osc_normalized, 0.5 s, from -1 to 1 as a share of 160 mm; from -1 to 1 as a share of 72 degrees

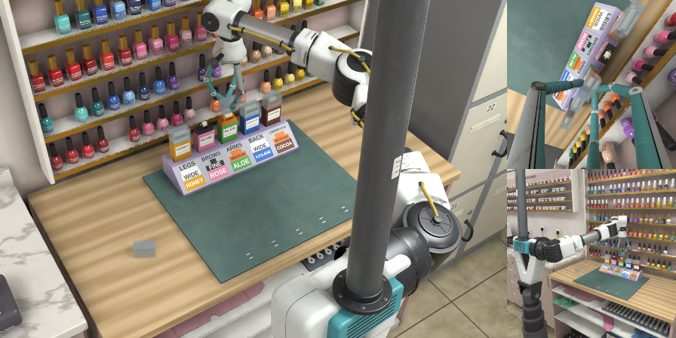R 764 -281 194, 2 1 -100, 100 -5 2, 18, tips 0 -22 198, 3 11 194, -4 11 194. Base. Camera -329 477 1192, 58 -45 -68, -59 -81 4

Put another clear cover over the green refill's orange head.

[0.007, -0.003, -0.002, -0.002, -0.003, -0.004, 0.66, 0.000, 0.000, 0.000, 0.000, 0.000, 0.000, 0.000, 0.000, 0.000, 0.000, 0.000, 0.000]
